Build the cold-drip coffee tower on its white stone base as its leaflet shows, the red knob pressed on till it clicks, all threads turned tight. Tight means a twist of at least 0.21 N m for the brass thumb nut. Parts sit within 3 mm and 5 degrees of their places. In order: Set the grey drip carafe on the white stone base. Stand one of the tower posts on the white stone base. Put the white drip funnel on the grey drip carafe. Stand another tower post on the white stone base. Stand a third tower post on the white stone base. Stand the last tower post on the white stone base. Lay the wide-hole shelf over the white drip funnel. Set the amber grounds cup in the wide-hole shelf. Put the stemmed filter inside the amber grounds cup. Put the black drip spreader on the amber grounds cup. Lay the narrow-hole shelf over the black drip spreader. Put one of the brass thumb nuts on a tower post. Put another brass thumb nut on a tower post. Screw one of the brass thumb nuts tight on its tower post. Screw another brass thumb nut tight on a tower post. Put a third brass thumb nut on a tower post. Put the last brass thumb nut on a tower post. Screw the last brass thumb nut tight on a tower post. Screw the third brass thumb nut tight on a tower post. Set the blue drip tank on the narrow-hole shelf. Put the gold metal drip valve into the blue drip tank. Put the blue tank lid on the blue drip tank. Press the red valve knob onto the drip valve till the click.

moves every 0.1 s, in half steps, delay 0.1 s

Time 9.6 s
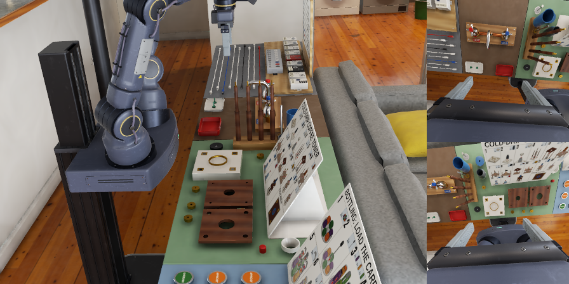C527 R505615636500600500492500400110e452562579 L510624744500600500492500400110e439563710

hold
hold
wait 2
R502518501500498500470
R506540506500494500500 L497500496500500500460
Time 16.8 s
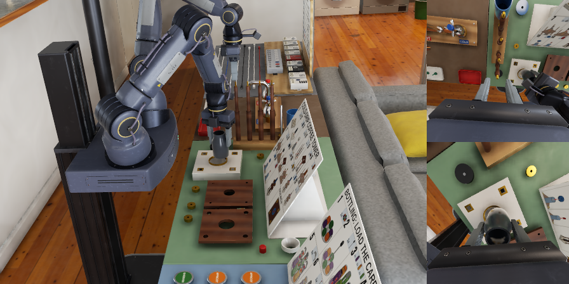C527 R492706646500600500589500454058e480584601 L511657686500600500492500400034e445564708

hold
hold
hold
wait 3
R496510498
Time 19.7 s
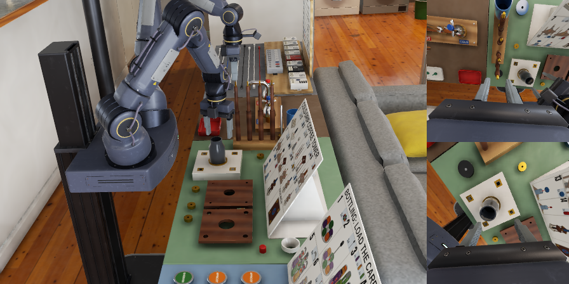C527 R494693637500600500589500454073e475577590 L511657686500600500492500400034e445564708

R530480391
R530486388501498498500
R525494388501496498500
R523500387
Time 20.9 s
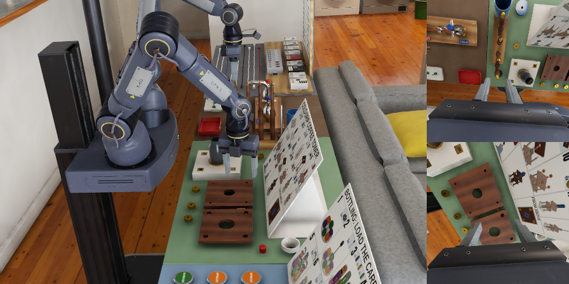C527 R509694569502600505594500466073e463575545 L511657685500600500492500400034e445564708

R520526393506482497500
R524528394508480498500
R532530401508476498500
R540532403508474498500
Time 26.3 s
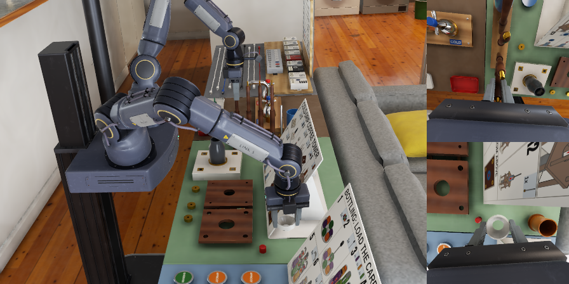C527 R536707528500598520600499505050e472607519 L512679686500600500491500400012e458568709

R443418558
R441434577
R444450590
R448464602
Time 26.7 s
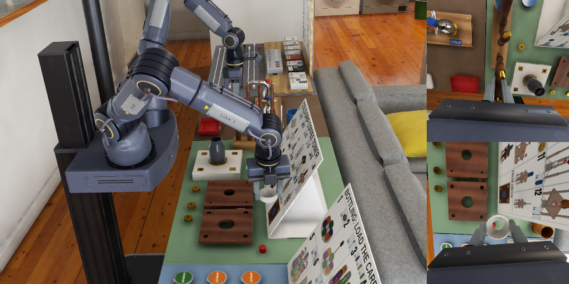C527 R524691541500598520600499505050e461591524 L512679686500600500491500400012e458568709

R453474606
R455480610
R459482612
R461486611
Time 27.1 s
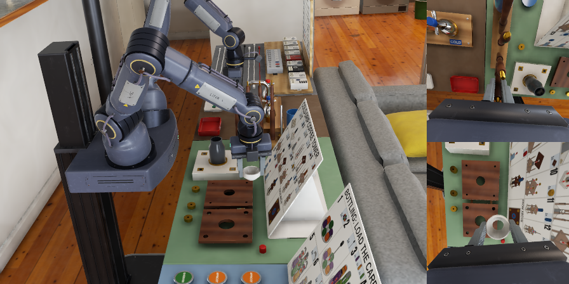C527 R515686562499598520600500505050e456581531 L512679686500600500491500400012e458568709

R463490612
R464492615
R464492615
R466494616
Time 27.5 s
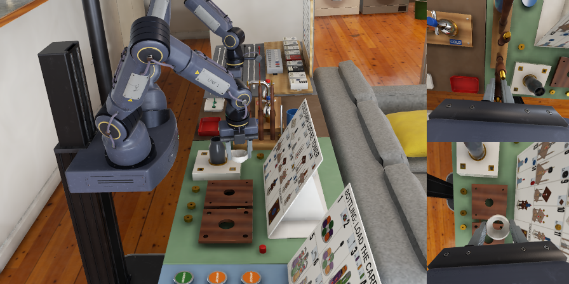C527 R508684585499598520600500505050e458576539 L512679686500600500491500400012e458568709

R467496614
R467498614
R468498615
R467502614
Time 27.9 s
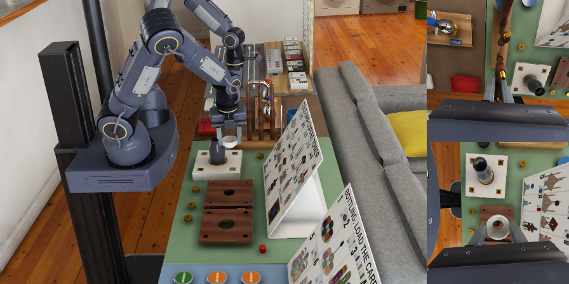C527 R501684609499598520600500505050e464574549 L512679686500600499491500400012e458568709

R468504612
R466510616
R469516611
R473526595
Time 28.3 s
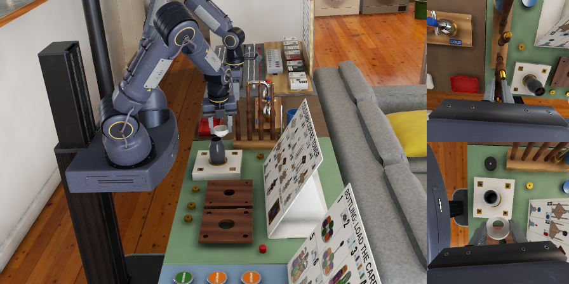C527 R494685632499598520600500505050e472574565 L512679686500600499491499400012e458568709

R475536578503500499500
R483540548
R492536523
R496522507
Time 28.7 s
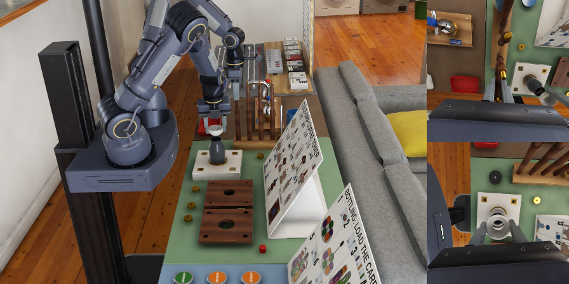C527 R490693646499598521600500505050e477578581 L512679686500600499491499400012e458568709

hold
hold
hold
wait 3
R499500497
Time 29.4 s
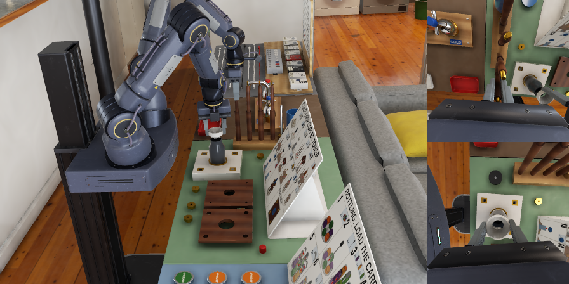C527 R490695647499598521600500505050e479579584 L512679686500600499491499400012e458568709

hold
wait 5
R496506503
R495516504
R496520503
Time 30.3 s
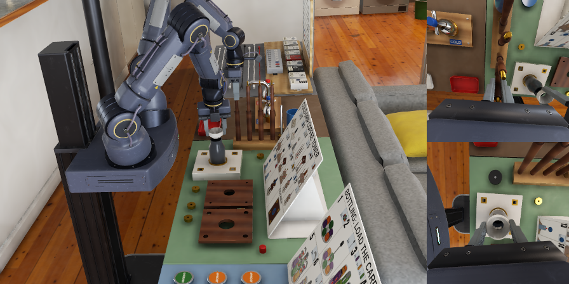C527 R490696647499598521600500505050e479579584 L512679686500600499491499400012e458568709

R498518499
R499516497
R498514499
R496508498
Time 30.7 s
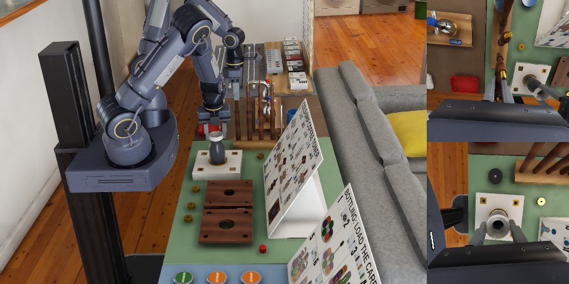C527 R490700647499598521600500505050e481581587 L512679686500600499491499400012e458568709

R498502499
hold
hold
R498502499500500500516
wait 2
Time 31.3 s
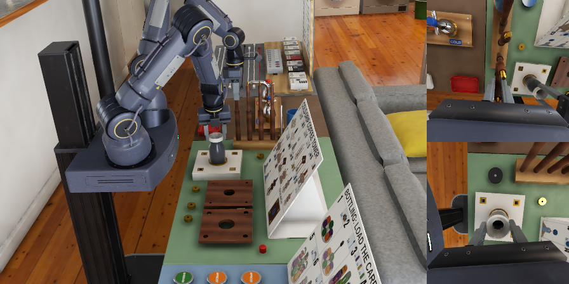C527 R490701647499598521600500505050e481581588 L512679686500600499491499400012e458568709

hold
hold
hold
R498488499 L497490501
R498472499 L497474501
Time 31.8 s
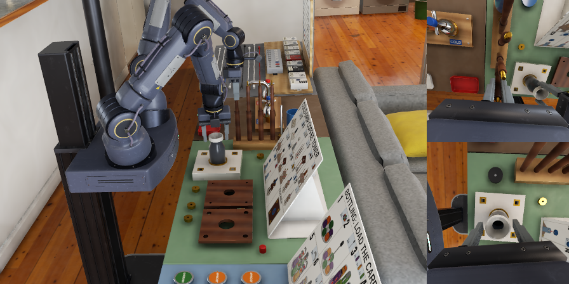C527 R490701647499598521600500505066e481582588 L512679686500600499491499400012e458568709

R497462494 L496458498
R498468483 L495456497
R502480463497502501509 L482458492
R507494433494504499500e492492452 L462460481
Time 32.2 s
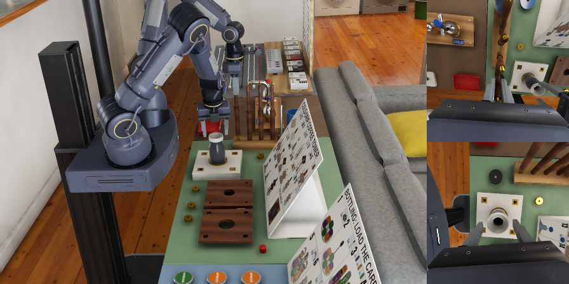C527 R490695646499598521600500505066e478579583 L512673687500600500491500400012e454566709

R513506407491506500500e492494443 L439466466
R516514392491506500500 L422474450
R521520388491506500500 L416486440
R523524387491506500500 L415494435
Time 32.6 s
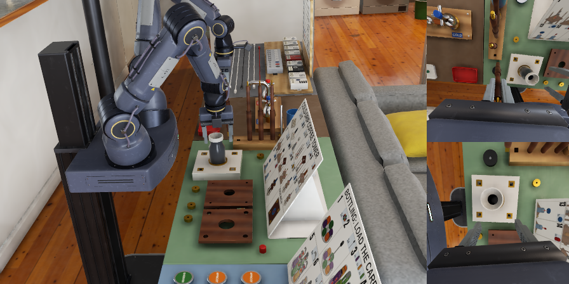C527 R493696629500599516600500501075e477577573 L501666680501600500491501400012e442563708

R528526387491504500500 L419502428499502502500
R527530389491504500500 L423506423
R528532387491506500500 L427508416500502500500
R528530392491506500500 L436506412500502500500
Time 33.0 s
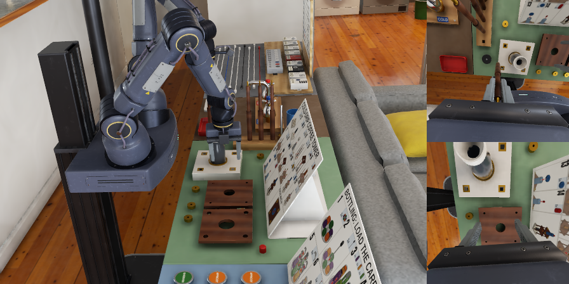C527 R499701606500599510600500498075e476579561 L485666666500600501490501400012e436562708

R528530387491504500500 L447502405
R526532391493504501500 L465498403
R522532389493504501500 L478502399497502501500
R521532388493504501500 L491512401
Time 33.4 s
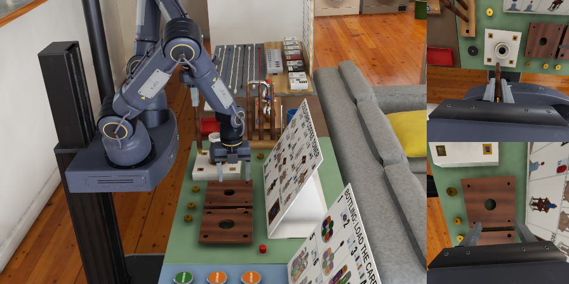C527 R504708584500600505600500495075e476582551 L474667648501600501490501401012e445562703

R514532391494504499500 L495520417
R508534395 L498520442e562512450
R503530412496502500500 L500514468
R498524437 L501506487
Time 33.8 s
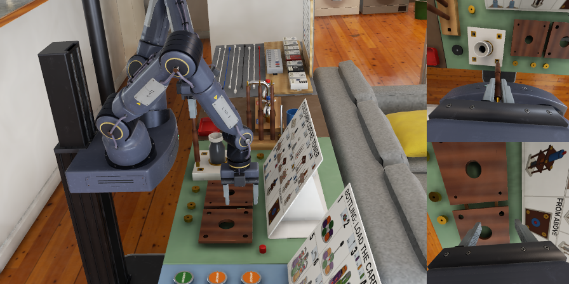C527 R508715561500600501600500492075e475588541 L473670631500600501489501401012e461564691

R496514466
R497506485
R498500499
hold
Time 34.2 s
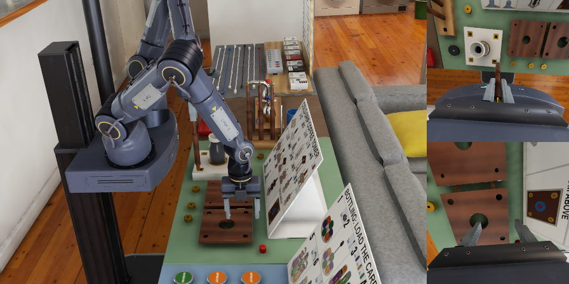C527 R508719552500600500600500492075e475591536 L473671629500600500489500401012e463564690

hold
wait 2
R498498504
hold
hold
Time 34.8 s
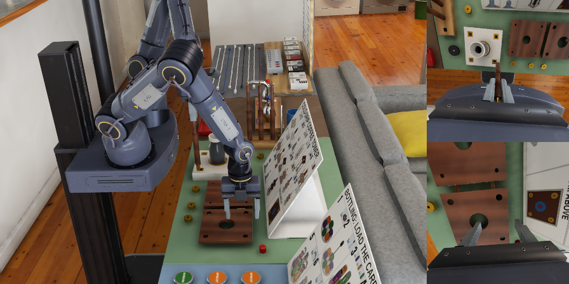C527 R508719552500600500600500492075e475591536 L473671629500600500489500401012e463564690

hold
R499498502
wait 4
L500500512
L503502520
L504502525
L505504523
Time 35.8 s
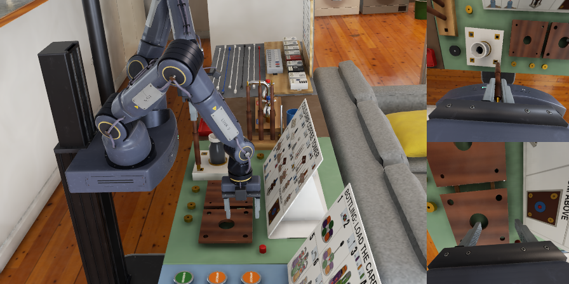C527 R508719552500600500600500492075e475590537 L474671631500600500489500401012e462564691

L503508515
L500512504
L497514501
L497512501
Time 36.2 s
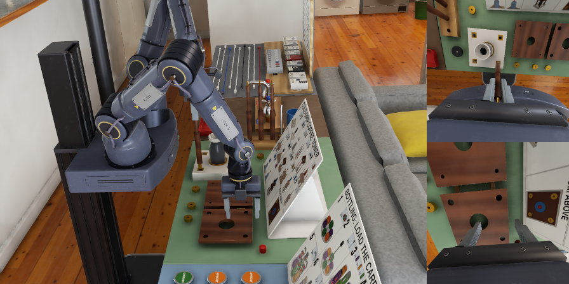C527 R508719552500600500600500492075e475590537 L475673634500600500489500401012e462564692

hold
L499502502
L499500502502500501500
hold
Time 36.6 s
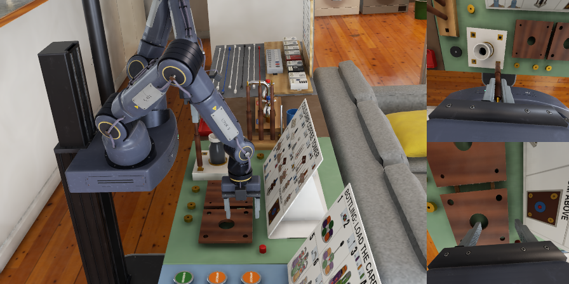C527 R508719552500600500600500492075e475590537 L475675633500600500489500401012e463564691

hold
L496510503
L496520503
L496522503
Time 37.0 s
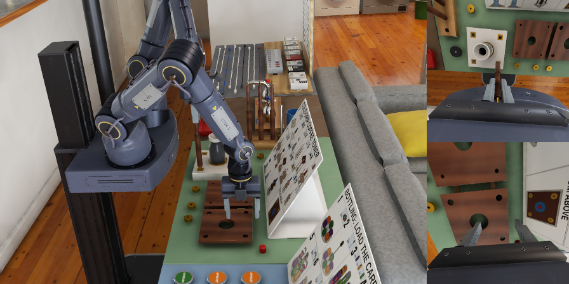C527 R508719552500600500600500492075e475590537 L475676633500600500489500401012e464565691

L499516502
L499510502
hold
hold
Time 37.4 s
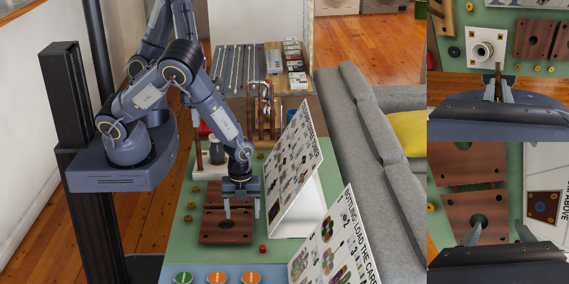C527 R508719552500600500600500492075e475590537 L475679633500600500489500401012e466565689

L496502503500498500515
hold
hold
hold
L499502502
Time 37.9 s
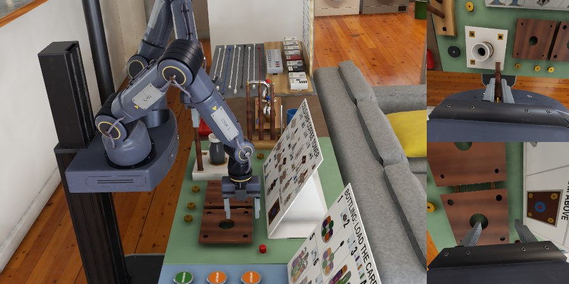C527 R508719552500600500600500492075e475590537 L475679633500600500489500401018e466565689

hold
L499496502
L497478501
L497454501
